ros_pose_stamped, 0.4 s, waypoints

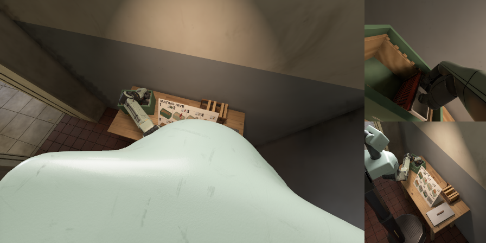R 567 445 119, 12 -22 -97, 98 16 8, 9, tips 20 41 149, 31 68 151, 9 70 150, -14 51 67. Base. Camera 88 15 966, 39 10 -91, 25 -97 0
pose: {position: {x: 0.5671, y: 0.4445, z: 0.1187}, orientation: {x: 0.645, y: 0.754, z: -0.044, w: 0.115}}
gripper: {position: 0.0094}
thumb: {thumb_x: 0.0198, thumb_y: 0.0405, thumb_z: 0.1487}
index: {index_x: 0.0315, index_y: 0.0680, index_z: 0.1509}
middle: {middle_x: 0.0085, middle_y: 0.0700, middle_z: 0.1497}
ring: {ring_x: -0.0139, ring_y: 0.0515, ring_z: 0.0675}
base: {forward: 0.0000, left: 0.0000, turn_left: 0.000}

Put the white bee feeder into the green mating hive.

pose: {position: {x: 0.5662, y: 0.4445, z: 0.1146}, orientation: {x: 0.645, y: 0.754, z: -0.043, w: 0.114}}
gripper: {position: 0.0000}
thumb: {thumb_x: 0.0223, thumb_y: 0.0525, thumb_z: 0.1451}
index: {index_x: 0.0300, index_y: 0.0620, index_z: 0.1486}
middle: {middle_x: 0.0080, middle_y: 0.0657, middle_z: 0.1478}
ring: {ring_x: -0.0138, ring_y: 0.0507, ring_z: 0.0680}
